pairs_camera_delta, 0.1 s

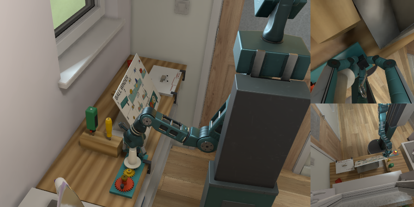R -85 222 1497, 5 66 75, 97 -22 13, 24, tips 0 -20 152, 17 10 151, -18 10 152. Base. Camera 1927, 6 -80 -60

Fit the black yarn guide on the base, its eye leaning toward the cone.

position x=+0 y=-4 z=-4 rotation rx=+0.0 ry=+0.1 rz=-0.1 grip=+1 thumb thumb_x=+0 thumb_y=-2 thumb_z=-1 index index_x=+0 index_y=+0 index_z=+0 middle middle_x=-1 middle_y=+1 middle_z=+0 | base forward=+0 left=+0 turn_left=+0.0
